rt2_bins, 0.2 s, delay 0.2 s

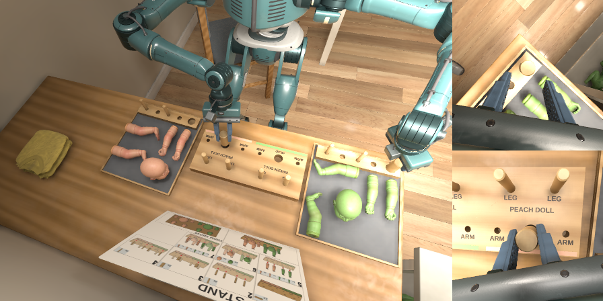R 494 -4 86, 37 10 -93, 25 -97 0, 27. L 439 506 116, -18 32 -93, 87 49 0, 48. Base. Camera 832 176 755, -39 -21 -90, -32 95 -8

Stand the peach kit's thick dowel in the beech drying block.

0 129 127 125 128 128 128 254 128 128 128 128 128 128 144 128 128 128
